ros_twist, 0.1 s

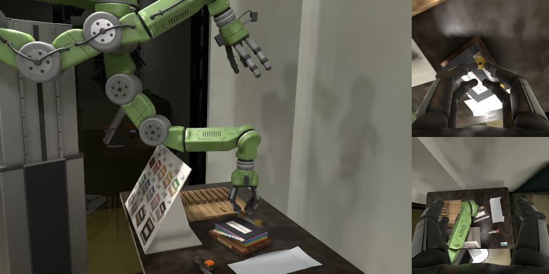R 465 405 580, 23 50 -83, 87 -48 -5, 126, tips 18 -74 147, 18 74 147, -18 74 147, -18 -74 147. L 414 470 96, 0 -1 -100, 72 69 -1, 9, tips 19 13 146, 18 -12 146, -18 -12 145, -18 12 145. Base. Camera 1086 -462 578, -66 72 -20, 73 68 2

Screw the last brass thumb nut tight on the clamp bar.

right_twist: {linear: {x: 0.000, y: 0.000, z: 0.000}, angular: {x: 0.00, y: 0.00, z: 0.00}}
right_gripper: {position: 0.126}
right_thumb: {thumb_x: 0.000, thumb_y: 0.000, thumb_z: 0.000}
right_index: {index_x: 0.000, index_y: 0.000, index_z: 0.000}
right_middle: {middle_x: 0.000, middle_y: 0.000, middle_z: 0.000}
right_ring: {ring_x: 0.000, ring_y: 0.000, ring_z: 0.000}
left_twist: {linear: {x: 0.015, y: 0.035, z: -0.003}, angular: {x: 0.08, y: 0.00, z: 2.17}}
left_gripper: {position: 0.014}
left_thumb: {thumb_x: 0.000, thumb_y: 0.000, thumb_z: 0.000}
left_index: {index_x: 0.000, index_y: 0.000, index_z: 0.000}
left_middle: {middle_x: 0.000, middle_y: 0.000, middle_z: 0.000}
left_ring: {ring_x: 0.000, ring_y: 0.000, ring_z: 0.000}
cmd_vel: {linear: {x: 0.000, y: 0.000}, angular: {z: 0.00}}
